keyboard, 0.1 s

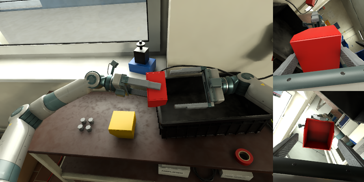R 111 434 460, -100 0 0, 0 47 -88, 128. L 39 439 457, 97 13 -23, 0 -88 -48, 110. Camera 684, -6 68 73, 100 9 0

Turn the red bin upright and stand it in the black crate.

R> a18 L> x10
